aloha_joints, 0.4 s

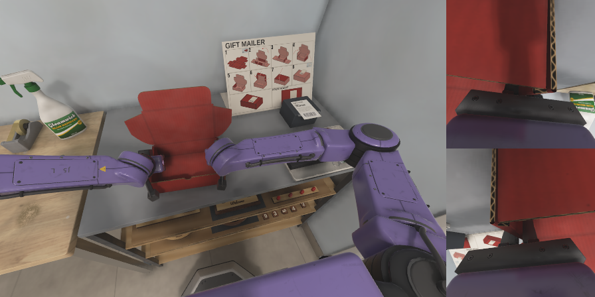R joints 84 39 86 123 -106 -105 121, 506 -87 40, 65 -6 -76, 4 100 -4, 14. L joints 123 38 44 125 -112 -63 117, 520 139 31, 64 -3 -77, 4 100 0, 13. Torso joints 678. Base. Head -12 51. Camera 120 -16 549, 62 -13 -78, -21 -98 0
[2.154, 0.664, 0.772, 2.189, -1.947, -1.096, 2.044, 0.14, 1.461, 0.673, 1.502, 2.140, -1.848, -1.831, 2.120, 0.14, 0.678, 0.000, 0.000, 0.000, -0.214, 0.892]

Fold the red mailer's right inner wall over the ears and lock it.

[2.169, 0.678, 0.770, 2.214, -1.957, -1.103, 2.050, 0.28, 1.450, 0.688, 1.498, 2.152, -1.862, -1.804, 2.149, 0.27, 0.677, 0.000, 0.000, 0.000, -0.212, 0.892]
